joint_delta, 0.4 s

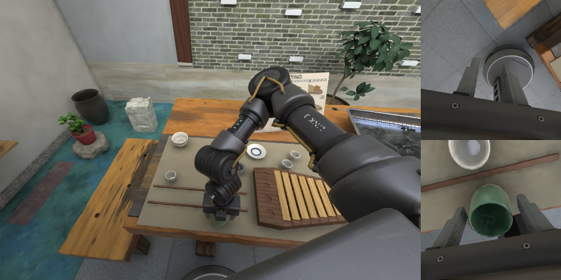R joints 89 10 -120 132 -67 -20 52, 320 -126 52, -1 0 -100, -40 -91 0, 74. L joints 137 62 -133 125 -78 16 -20, 400 431 260, 0 0 -100, 24 -97 0, 32. Torso joints 744. Base. Head -18 46. Camera 126 -25 661, 65 -22 -72, -32 -95 0

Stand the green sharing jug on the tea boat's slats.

R485500494487502486489500 E500500
